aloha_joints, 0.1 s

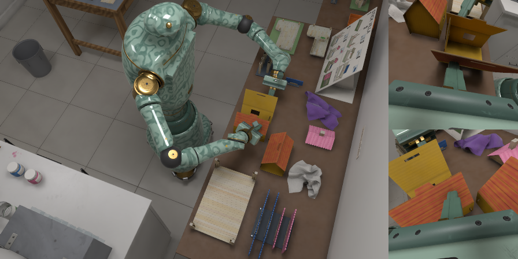R joints 78 49 -87 95 -73 34 -58, 558 -107 112, 29 79 -54, 94 -35 -1, 0. L joints 66 32 -65 76 -86 68 -86, 559 53 98, 0 -84 -55, -100 0 0, 0. Torso joints 293. Base. Camera 678 -881 1510, -25 41 -88, 92 38 -9
[1.156, 0.560, -1.136, 1.328, -1.497, 1.189, -1.507, 0.00, 1.354, 0.861, -1.518, 1.666, -1.271, 0.592, -1.015, 0.00, 0.293, 0.000, 0.000, 0.000]

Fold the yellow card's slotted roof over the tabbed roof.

[1.172, 0.500, -1.140, 1.332, -1.515, 1.151, -1.438, 0.00, 1.354, 0.860, -1.518, 1.665, -1.271, 0.592, -1.015, 0.00, 0.293, 0.000, 0.000, 0.000]
